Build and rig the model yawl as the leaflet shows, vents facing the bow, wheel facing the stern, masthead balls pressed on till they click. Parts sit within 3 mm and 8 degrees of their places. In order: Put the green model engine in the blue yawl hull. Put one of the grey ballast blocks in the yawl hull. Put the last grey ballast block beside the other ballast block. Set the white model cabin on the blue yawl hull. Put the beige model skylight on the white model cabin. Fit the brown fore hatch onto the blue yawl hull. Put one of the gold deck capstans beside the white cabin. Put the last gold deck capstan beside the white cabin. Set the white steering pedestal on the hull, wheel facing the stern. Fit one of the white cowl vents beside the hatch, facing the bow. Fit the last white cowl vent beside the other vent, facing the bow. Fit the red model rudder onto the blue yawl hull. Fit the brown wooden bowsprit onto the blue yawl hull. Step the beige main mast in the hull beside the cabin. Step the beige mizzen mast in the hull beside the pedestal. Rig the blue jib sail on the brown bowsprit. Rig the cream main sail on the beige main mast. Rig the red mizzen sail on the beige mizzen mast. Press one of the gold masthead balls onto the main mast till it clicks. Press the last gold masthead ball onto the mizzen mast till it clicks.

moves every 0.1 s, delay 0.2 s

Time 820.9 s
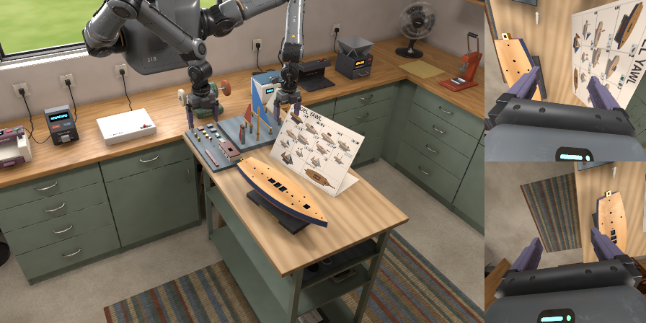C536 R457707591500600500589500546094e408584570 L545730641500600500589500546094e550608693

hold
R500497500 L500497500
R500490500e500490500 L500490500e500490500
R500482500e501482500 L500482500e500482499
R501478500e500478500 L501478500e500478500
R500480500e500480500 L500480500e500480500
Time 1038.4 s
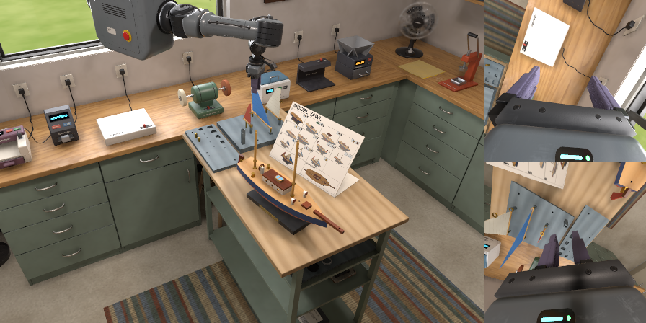C536 R511717679500600500461500408028e519624611 L336693786476594475433503574094e304577776

hold
R500499507500500500496
R500499515500501500500
R500501529500506500500
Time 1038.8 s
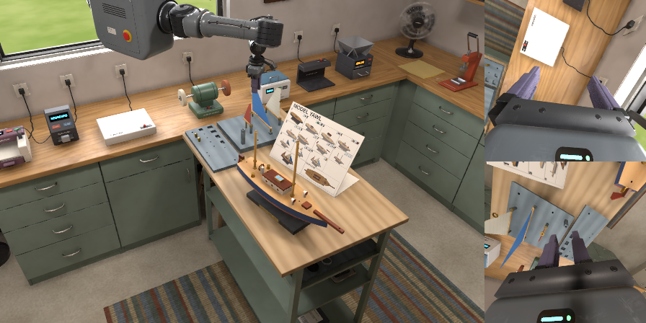C536 R511717679500600500461500408028e519624611 L336693786476594475433503574094e304577776

R500503541500511500500
R500504549500514500500
R500506550500515500500
R500508546500516500500e503499549
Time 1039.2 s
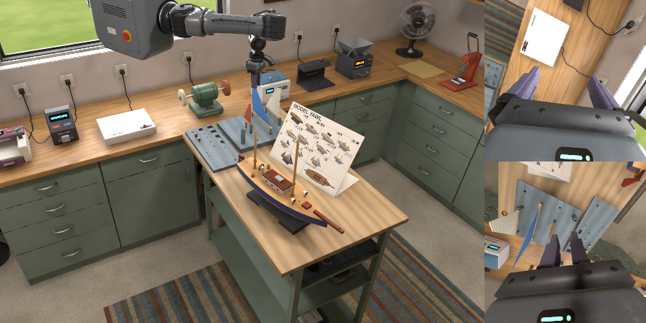C536 R511718694500600500451500413024e523623624 L336693786476594475433503574094e304577776

R501509540500516500500
R502510534501516500500
R501512531501517500500
R501514533500517499500
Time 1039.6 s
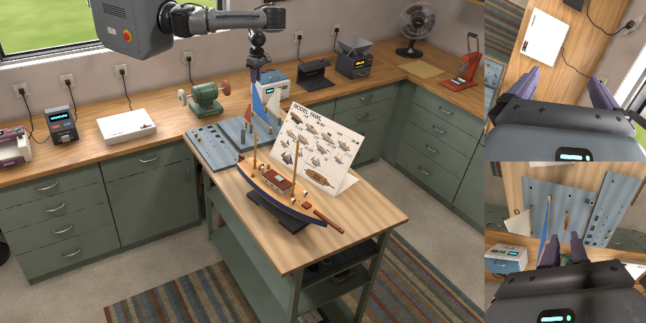C536 R512721713500600500431499427024e525623646 L336693786476594475433503574094e304577776

R501515538500516499500
R500517544501514500500
R500518548501511500500
R499517548500506500500e481511546
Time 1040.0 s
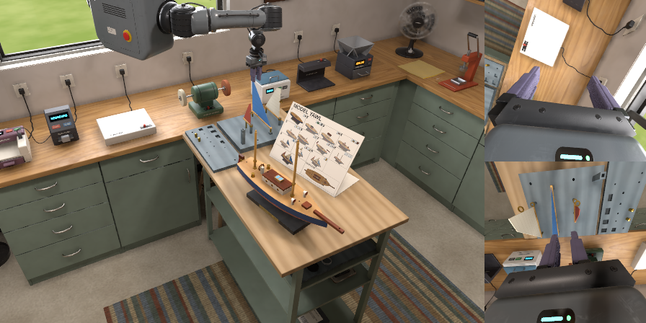C536 R512727727500600500417500445024e523627661 L336693786476594475433503574094e304577776

R499515543e479507544
R500511530e483507530
R500507518
R501504507
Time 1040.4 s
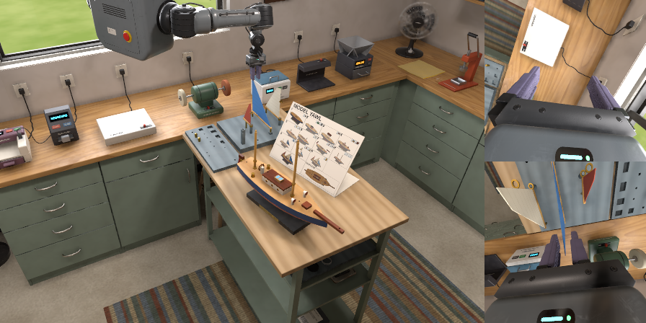C536 R512735747499600500411499454024e515632682 L336693786476594475433503574094e304578776

hold
R500500500
hold
R500501500
R500504500
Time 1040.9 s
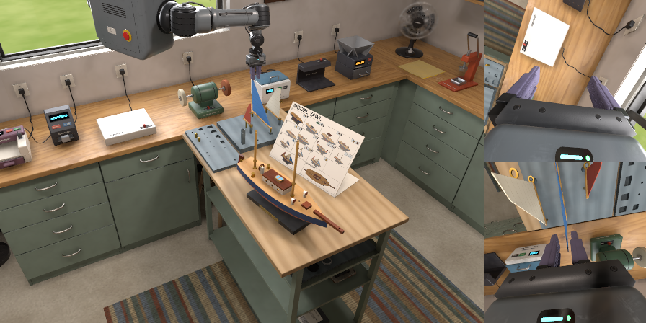C536 R512737752500600500411500454024e512634686 L336693786476594475433503574094e304577776

R500509500
R500517500
R500524500
R499528500
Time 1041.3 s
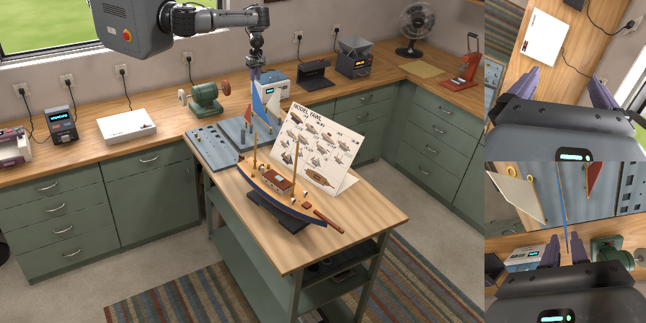C536 R512739752500600500411500454024e511635687 L336693786476594475433503574094e304577776

R500527500
R500523500
R501518500
R501513500
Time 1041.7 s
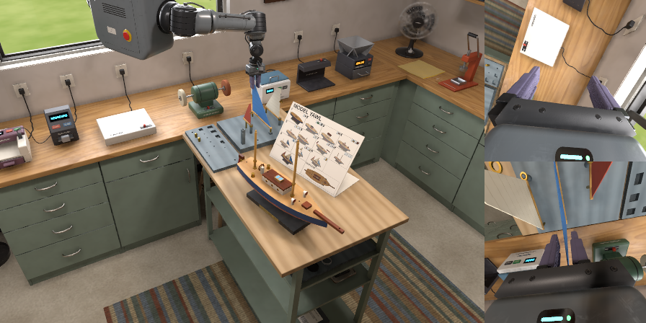C536 R512751752500600500411500454024e508642689 L336693786476594475433503574094e304577776

R500509500
R500504500
hold
R500500500500501500476
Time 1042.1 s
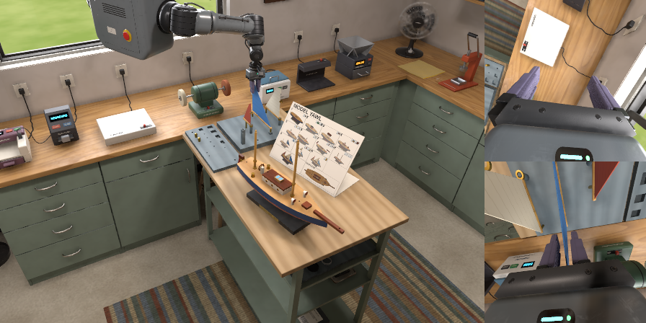C536 R512757752500600500411500454024e506646690 L336693786476594475433503574094e304577776

hold
hold
hold
hold
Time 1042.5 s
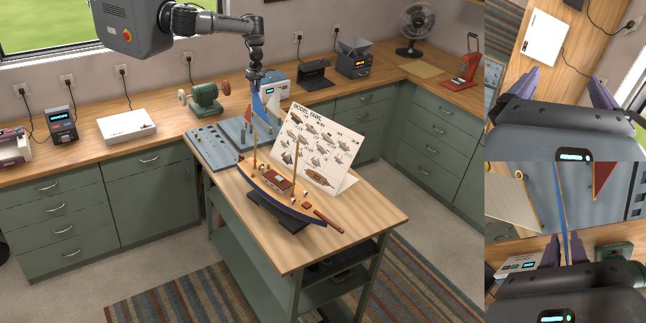C536 R512757752500600500411500454015e506647690 L336693786476594475433503574094e304577776

hold
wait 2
R500494500500500500500
R500486500
R501474498e510481494
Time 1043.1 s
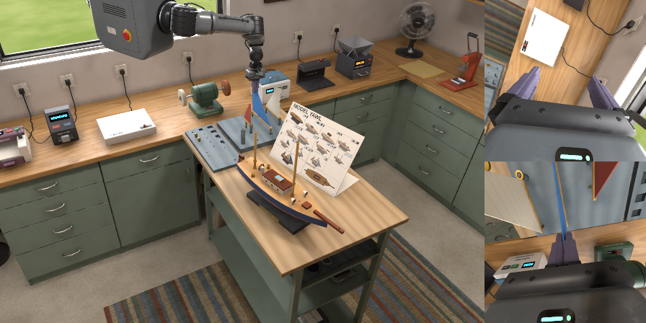C536 R512756752500600500411500454005e506646690 L336693786476594475433503574094e304577776

R500464494
R501461481500499500500
R501463466
R503467457500498501500
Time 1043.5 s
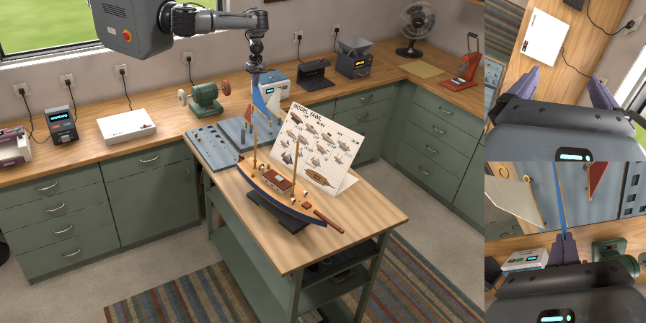C536 R512744750500600501411500454005e511639687 L336693786476594475433503574094e304577776

R505470455500498501500
R507475452500498501500
R509478451499498501500e512484449
R511480450499498500500e509486450
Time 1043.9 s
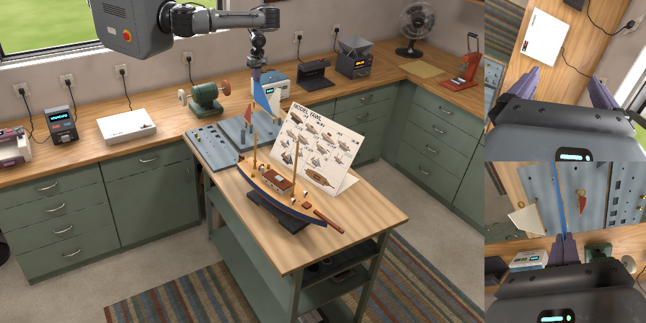C536 R514731734500600501412501452005e521630667 L336693786476594475433503574094e304577776

R513482450500498500500e505490446
R513485448500498501500e500494444
R515484450e497494445
R516489450499498500500
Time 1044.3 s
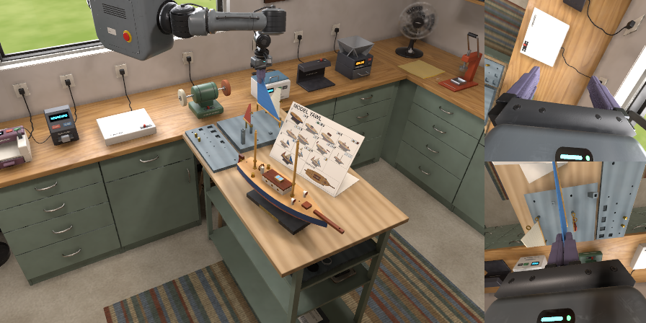C536 R519721708499600502414500449005e525625643 L336693786476594475433503574094e304578776

R517490449
R518491449500499500500
R518493449500499500500
R518494449500498500500
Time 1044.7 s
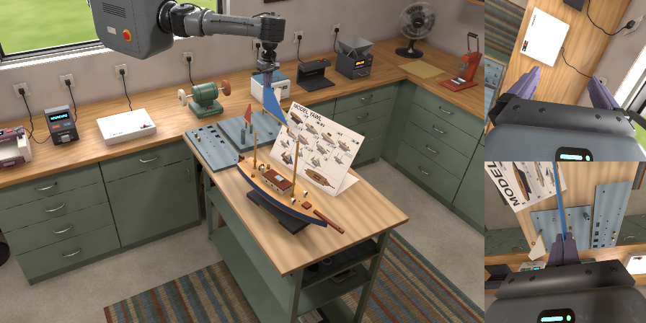C536 R526715686499600501415500447005e522623619 L336693786476594475433503574094e304577776

R519495448
R519497449500499500500e476508461
R519498449500498501500e476509466
R518499449e478504470
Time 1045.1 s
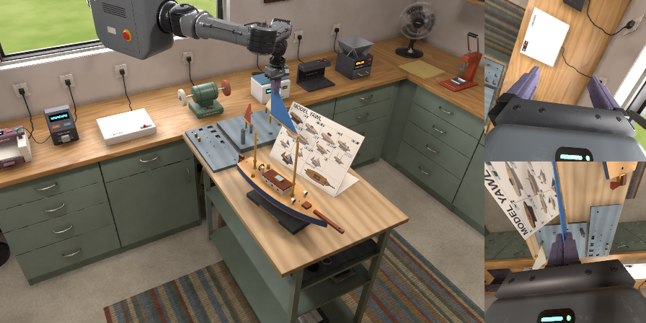C536 R534713663499600502416500445005e512625598 L336693786476594475433503574094e304577776

R519500449500499500500e479497474
R519502448e480489478 Le501501501
R519502449500499499500e483484482 Le500502501
R518502448500498499500e485481486 Le499501500
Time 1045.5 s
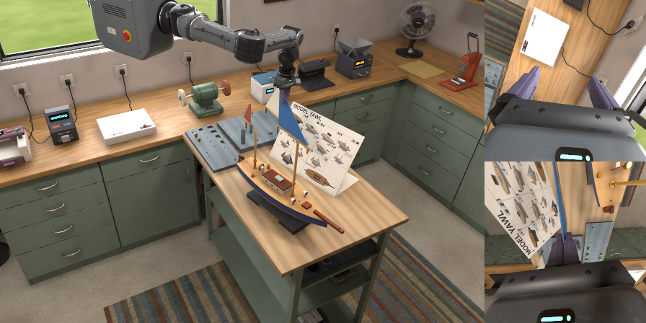C536 R542713640498600503418500443005e502627584 L336693786476594475433503574094e304577776

R517503449500498500500e488480490
R517504448e490485492
R517504448500499500500
R515505447500498500500
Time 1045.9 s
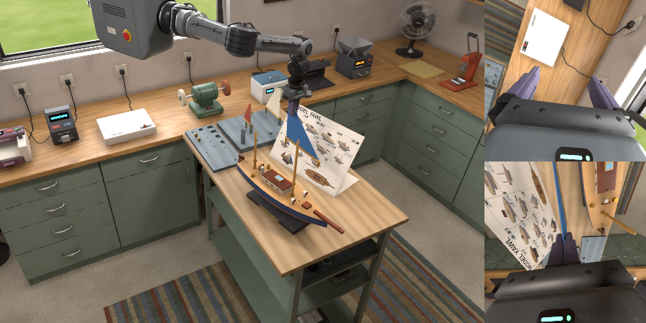C536 R548714620498600503419500441005e495619577 L336693786476594475433503574094e304578776

R514506447
R512507448499498500500
R510507448
R509507447500498499500
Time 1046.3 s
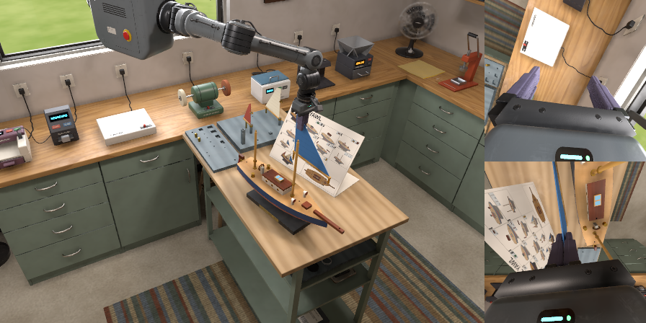C536 R555716596497600503420500439005e492616576 L336693786476594475433503574094e304577776

R507507446500498499500e503505502
R505507446500499500500
R503508447
R500508450
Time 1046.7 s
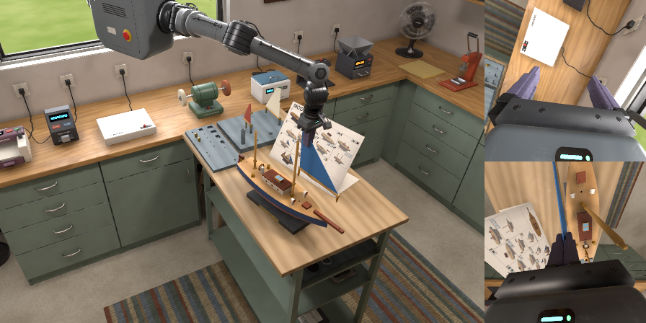C536 R559720570497600504423500437005e494616577 L336693786476594475433503574094e304577776

R497508455
R497507468
R497506482
R499504493
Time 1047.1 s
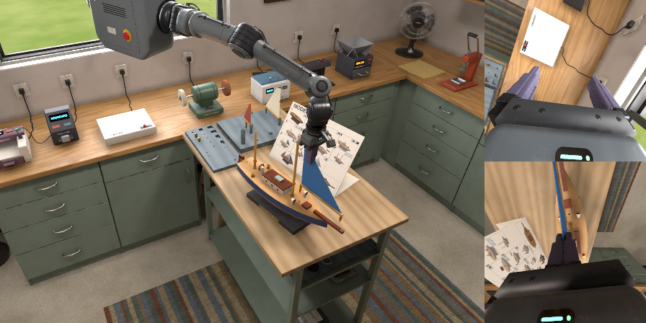C536 R558723549497600504423500437005e498620581 L336693786476594475433503574094e304577776

hold
R500500500
hold
hold
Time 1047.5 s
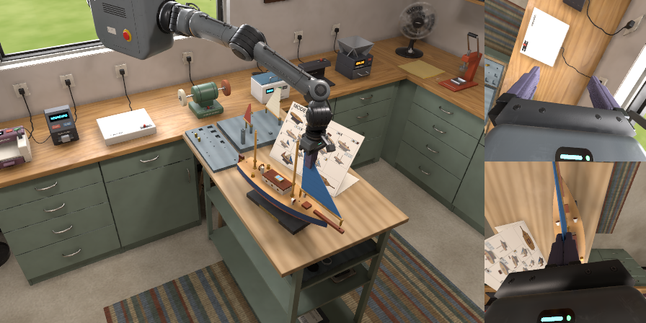C536 R558725546497600503423500437005e499622581 L336693786476594475433503574094e304577776

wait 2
R500502499
R500505499
R500506500
R501505500
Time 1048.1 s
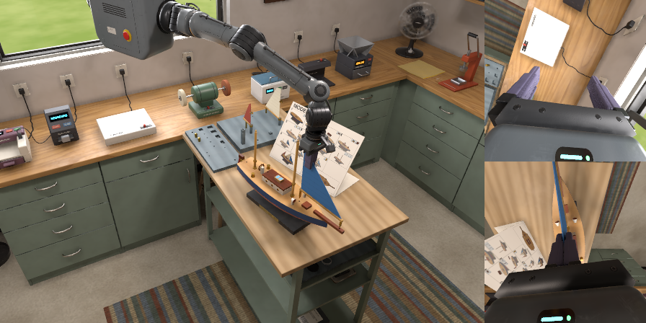C536 R557725546497600503423500437005e499622581 L336693786476594475433503574094e304577776

R500504499
R500504500
R500503500
hold
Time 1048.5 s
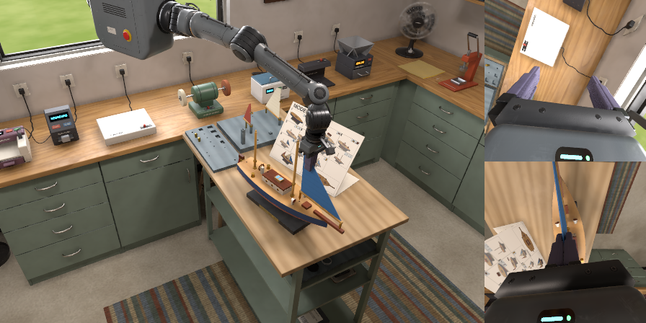C536 R558728546497600503423500437005e500623582 L336693786476594475433503574094e304577776

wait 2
R500501500
R500502500
R501503500
R501503500
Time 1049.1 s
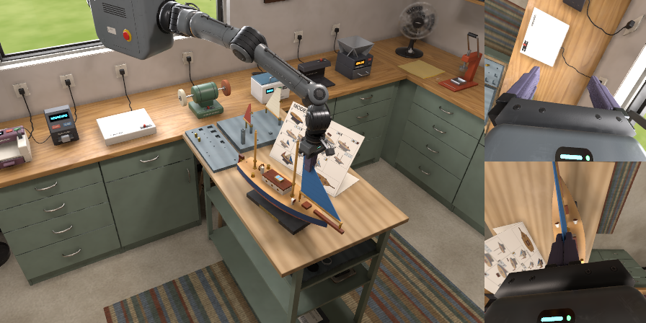C536 R558728546497600503423500437005e500624582 L336693786476594475433503574094e304577776

R500503500
R499503499
R500502500
hold
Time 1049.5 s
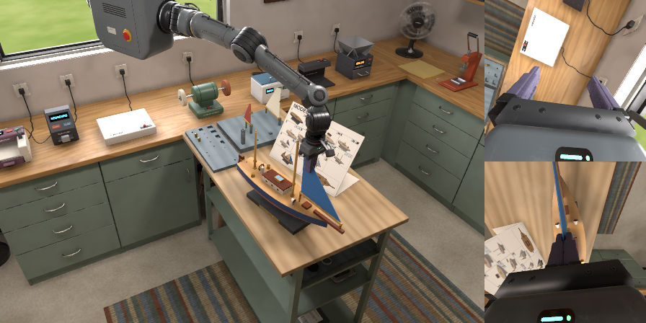C536 R558730546497600503423500437005e500625583 L336693786476594475433503574094e304577776

hold
hold
R499501501499500499500
R498502502
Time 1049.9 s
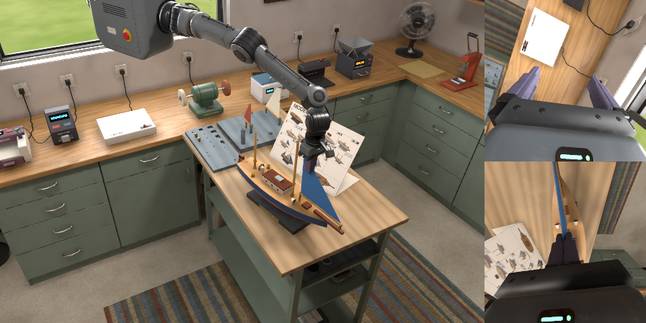C536 R558730546497600503423500437005e501625583 L336693786476594475433503574094e304577776

R498503502499500499500
R498503503499500499519
R499502502499500499500
hold
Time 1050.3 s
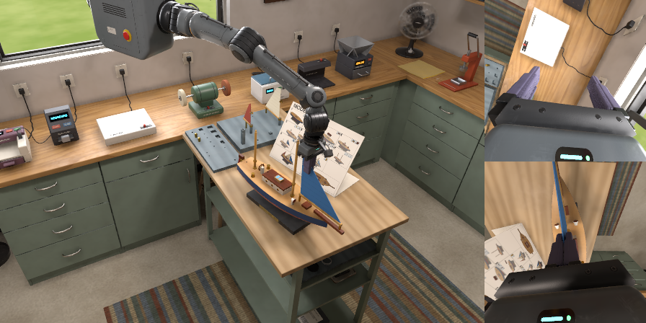C536 R557731546499600502423500437005e499624581 L336693786476594475433503574094e304577776

hold
hold
hold
R500499500
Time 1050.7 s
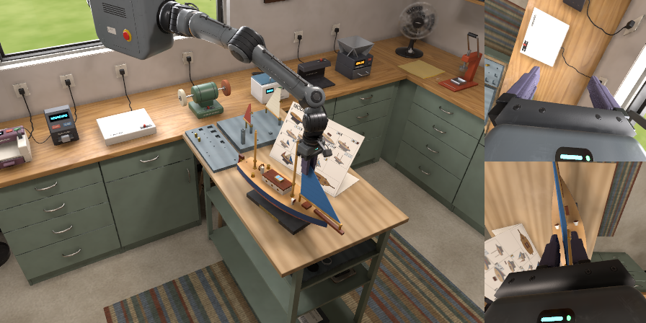C536 R557732547499600501423500437024e498623580 L336693786476594475433503574094e304577776

R500493500
R499486500
R499476500
R500467500
R501460504e490482493
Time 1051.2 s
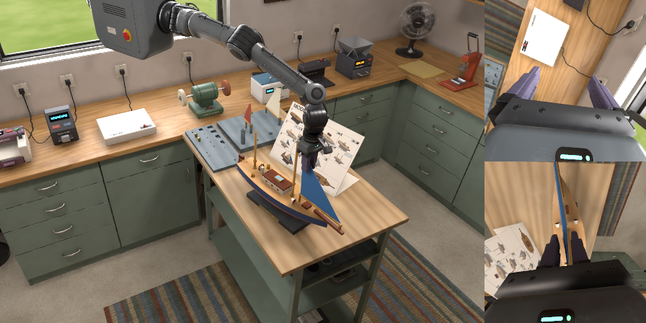C536 R557727547500600501423500437024e497622580 L336693786476594475433503574094e304577776

R502460511e490482494
R504476529e493488496
R506494547501501501500
R506503555501502500500
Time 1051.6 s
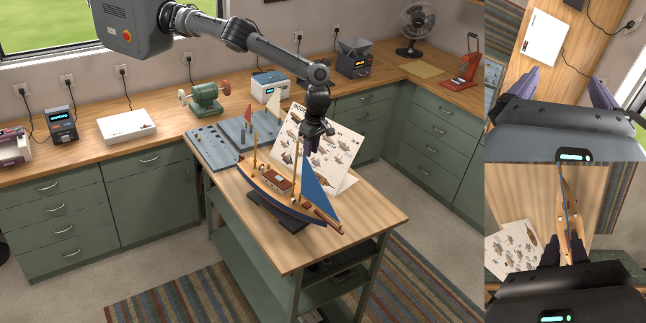C536 R557712549500600500423500437024e493613576 L336693786476594475433503574094e304578776

R506504554500502500500
R504505554500502500500
R503506555500502500500
R500506554500502500500
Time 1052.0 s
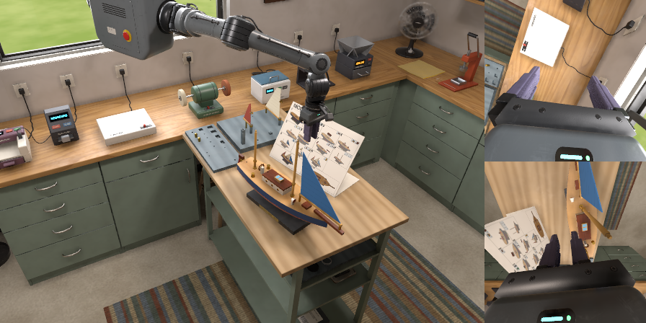C536 R560711574500600501421500439024e492612576 L336693786476594475433503574094e304578776

R499506555500502500500
R498507554501502501500e511512508
R497507554501502501500
R496507554500502500500
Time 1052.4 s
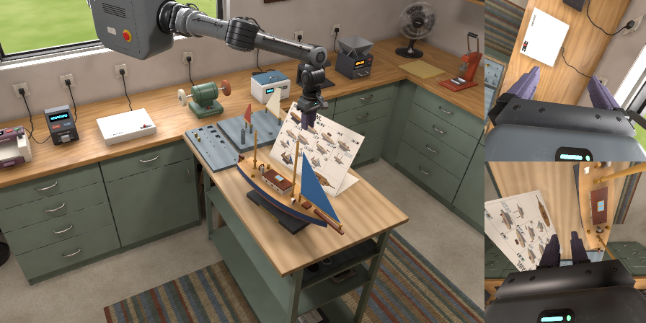C536 R561714595500600500419500441024e495614578 L336693786476594475433503574094e304578776

R494508553
R492509553500502500500
R491509553
R490509553500502500500
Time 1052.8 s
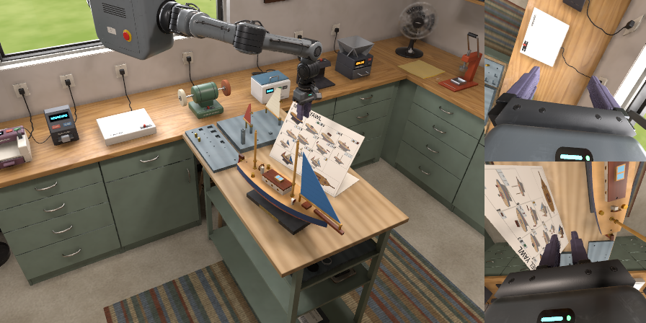C536 R559717622500600500418500443024e501619584 L336693786476594475433503574094e304578776

R489509552500502500500
R488510552500502500500
R487510552500502500500
R487510552501502500500
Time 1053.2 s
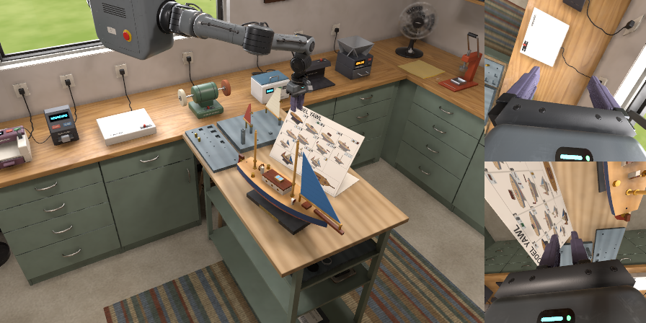C536 R555721643500600500416500446024e509624593 L336693786476594475433503574094e304578776

R488510552501502500500
R488511552500502500500
R488510552500502500500
R490510551500502500500
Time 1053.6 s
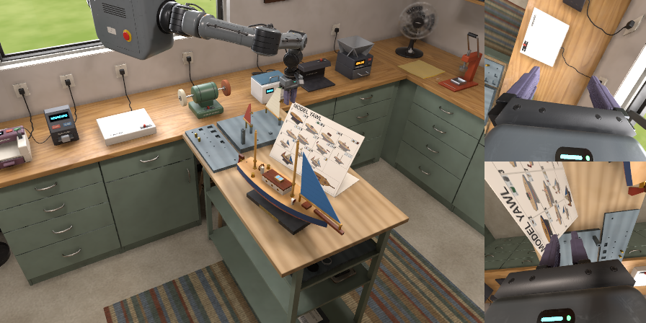C536 R549726669500600501414500449024e517630606 L336693786476594475433503574094e304578776

R491510552500502500500e510511544
R492510553500503500500
R494509554500503500500
R494510553
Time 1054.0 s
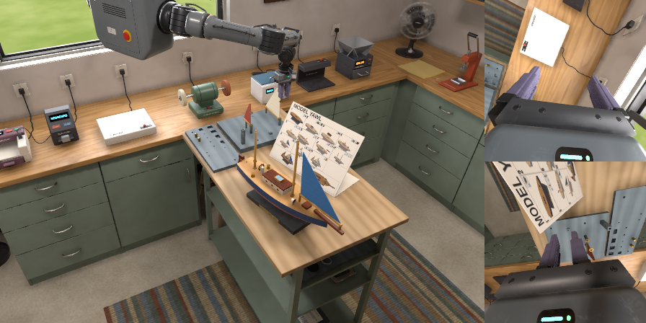C536 R545731692500600500412500452024e522636625 L336693786476594475433503574094e304578776

R496509553
R498509553
R499509553
R501509550
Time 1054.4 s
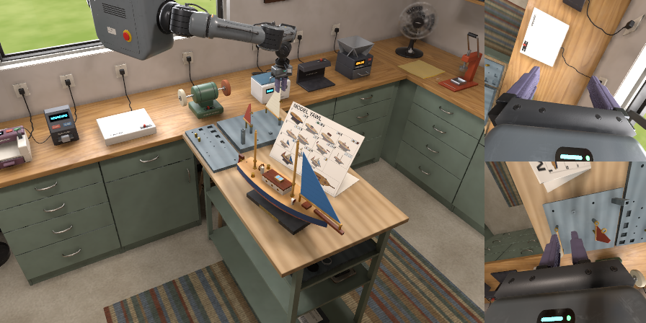C536 R543735713499600500411500454024e523642647 L336693786476594475433503574094e304578776

R502508544
R502507531
R502505518
R502503507
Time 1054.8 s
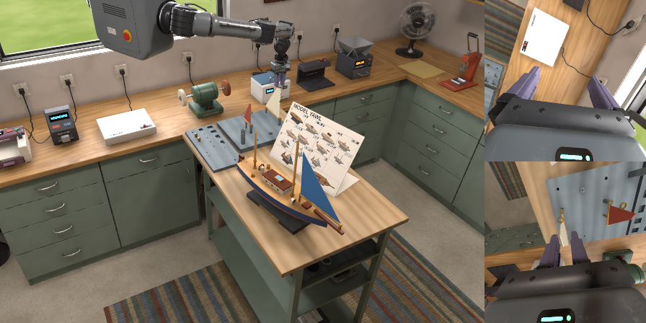C536 R543738735499600500411499454024e517645672 L336693786476594475433503574094e304578776

hold
R500500500
hold
R500501500
R500506500
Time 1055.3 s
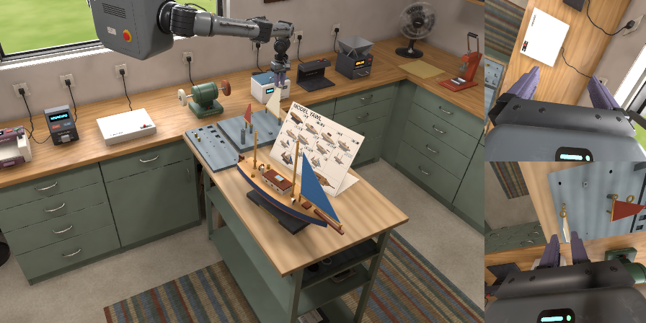C536 R544740739500600500411500454024e514646678 L336693786476594475433503574094e304578776

R500512500
R500521500
R500528500
R500528500
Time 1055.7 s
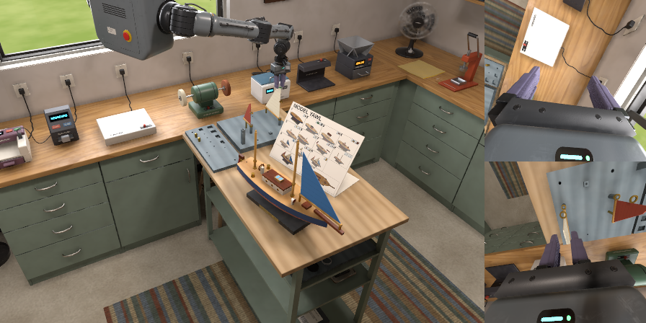C536 R544744740500600500411500454024e513647679 L336693786476594475433503574094e304578776

R500524500
R500518500
R500512500
hold
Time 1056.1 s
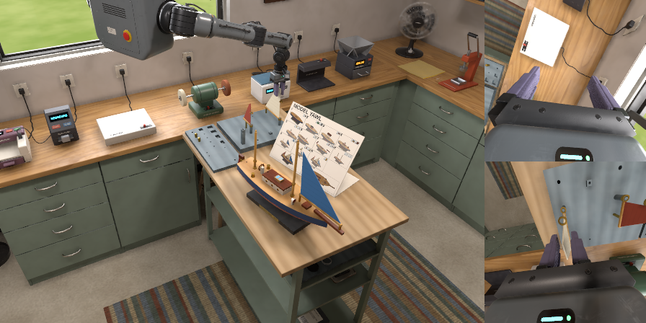C536 R544755739499600500411500454024e508653684 L336693786476594475433503574094e304578776

R501501500
R501500500500500499476
hold
R500500500
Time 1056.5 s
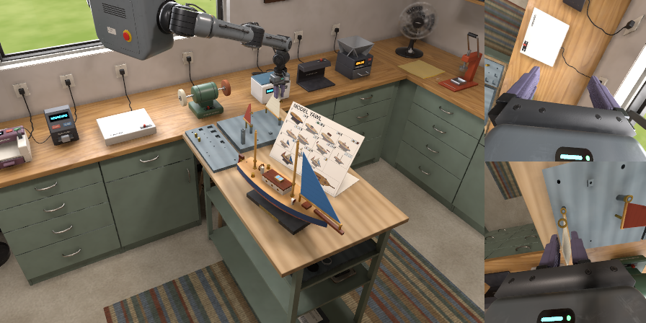C536 R544757739500600500411500454024e506655686 L336693786476594475433503574094e304578776

hold
hold
hold
hold
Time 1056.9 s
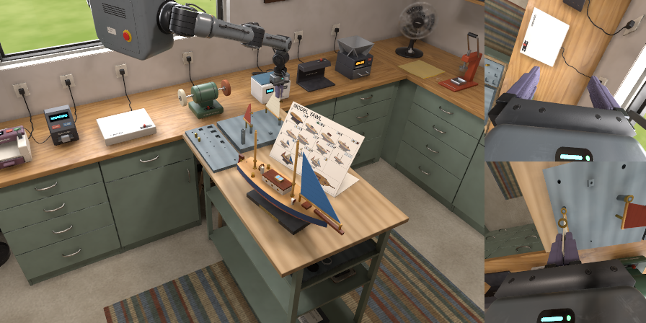C536 R544757739500600500411500454006e506655686 L336693786476594475433503574094e304578776

hold
R500494500
R500486500
R501479500
R499475498
R497471487
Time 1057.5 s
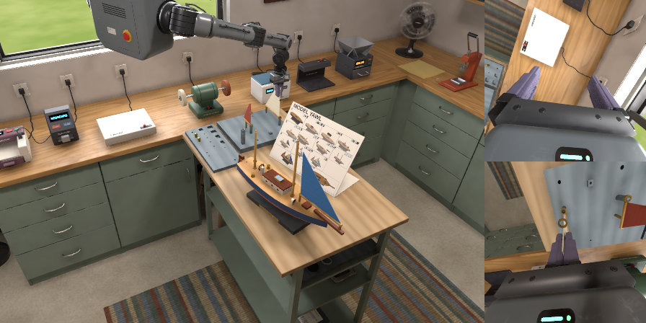C536 R544756739501600500411501454005e508653684 L336693786476594475433503574094e304578776

R495470473e526482455
R493473459500499501500
R491477453500498501500
R491479450500497501500
